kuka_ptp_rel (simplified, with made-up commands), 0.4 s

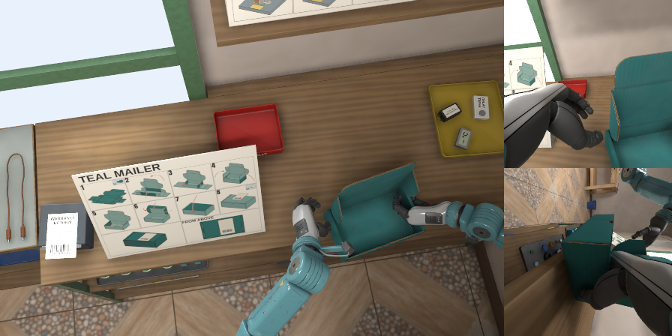R joints 61 39 -63 94 73 -33 -73, 608 -89 826, 71 15 -69, -15 99 6, 4, tips 15 39 123, 19 57 124, 5 58 123. L joints 50 34 -28 119 32 -86 77, 575 161 948, 22 -52 -82, -93 -38 0, 37, tips 15 -21 124, 21 -73 125, 4 -73 125. Torso joints 229. Base. Camera 321 363 2196, 30 -4 -95, -16 -99 0

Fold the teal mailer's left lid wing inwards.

R: GRIP(0.0)
L: PTP_REL {A1 -5.87, A2 -5.66, A3 0.34, A4 -0.47, A5 -7.98, A6 10.78, A7 7.78}
L: GRIP(31.5)
L: SET_thumb({thumb_x -0.2, thumb_y -4.0, thumb_z 0.1})
L: SET_index({index_x -0.8, index_y 3.2, index_z 0.0})
L: SET_middle({middle_x 0.0, middle_y 1.5, middle_z 0.0})
